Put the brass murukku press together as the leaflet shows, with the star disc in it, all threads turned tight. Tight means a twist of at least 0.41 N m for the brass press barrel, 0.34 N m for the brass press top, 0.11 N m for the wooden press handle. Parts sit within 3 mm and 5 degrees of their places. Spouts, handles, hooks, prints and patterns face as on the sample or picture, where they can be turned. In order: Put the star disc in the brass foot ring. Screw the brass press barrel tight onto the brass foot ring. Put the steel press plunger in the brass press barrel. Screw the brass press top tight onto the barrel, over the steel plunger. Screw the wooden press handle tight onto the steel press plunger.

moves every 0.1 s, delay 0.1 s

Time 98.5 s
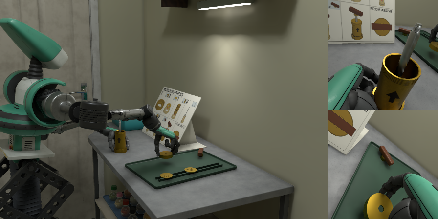C513 R500630625501600501591499540053t515513625i524581626m507581625r491541557l479541552e441569538 L446644669528569433408499461039t514491624i515418625m506455563r490457556l478458551e332632719

R463474530500484501500
R464473530500484501500r500502499l500501499
R464473529500483500500
R464474529500483500500
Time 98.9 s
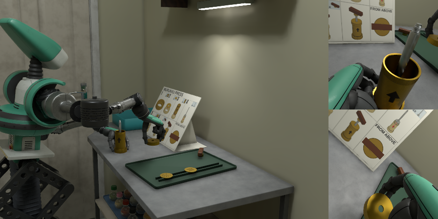C513 R485619637500600501580499561053t515513625i524581626m507581625r490542556l478541551e443567539 L446644669528569433408499461039t514491624i515418625m506455563r490457556l478458551e332633719

R464475529500484501500
R464474530500484501500
R464474530500484500500e512483519
R464474530500484500500e511478519
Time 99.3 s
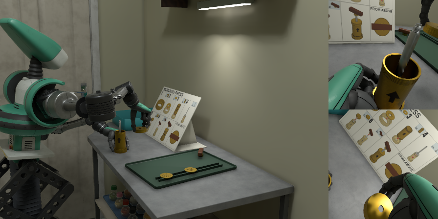C513 R469608649500600500562500578053t515513625i524581626m507581625r490543556l478542551e447563545 L446644669528569433408499461039t514491624i515418625m506455563r490457556l478458551e332633719

R465474529501484501500
R465474529500484501500
R466476528500484500500
R473488522501486500500
